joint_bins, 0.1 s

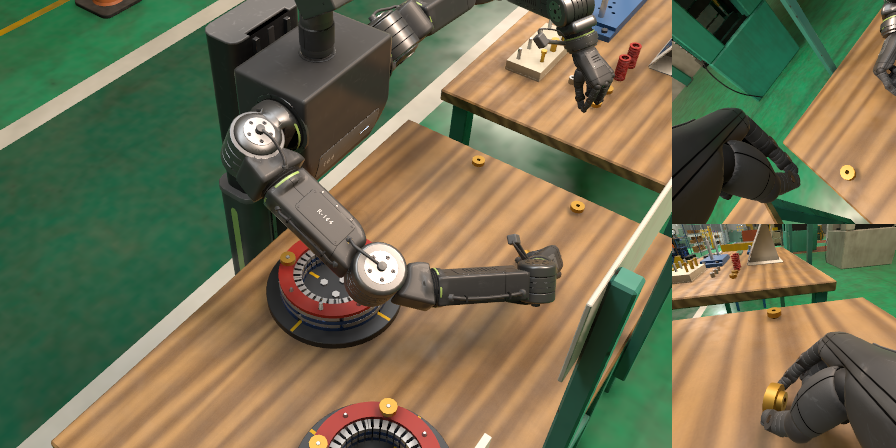R joints 65 9 -79 58 118 -59 -18, 495 114 27, -61 32 -72, 46 89 0, 13, tips 13 22 104, 12 57 105, 5 38 53, -8 36 47, -18 35 42. L joints 141 88 -124 118 91 -68 14, 453 359 238, 0 0 -100, -95 30 -1, 0, tips 12 -35 104, 15 -44 106, 5 -37 57, -8 -34 51, -18 -34 46. Torso joints 713. Base. Camera 801 -908 1172, -42 54 -72, 79 61 -1

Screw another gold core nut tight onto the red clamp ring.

127 128 128 127 128 128 127 0 128 128 128 128 128 128 128 128 128 128 128 128 128 128 128 128 128 128 128 128 128 128 0 128 128 128 128 128 128 128 128 128 128 128 128 128 128 128 128 128 128 128
